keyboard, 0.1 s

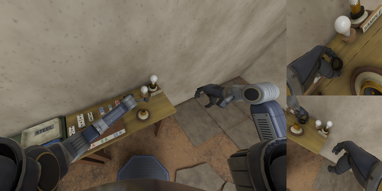R 308 495 304, 0 100 0, -42 0 91, 50, tips 15 14 124, 24 79 125, 6 79 126, -10 40 66, -21 39 60. L -82 722 418, 0 100 0, 17 0 -99, 48, tips 15 -13 125, 24 -76 126, 6 -76 126, -10 -40 66, -22 -39 59. Base. Head 0 55. Camera 737, 0 83 56, 100 0 0

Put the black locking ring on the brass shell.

R> x1 L> x3 thumb 0 -4 -1 index 0 -4 -1 middle -1 3 -1
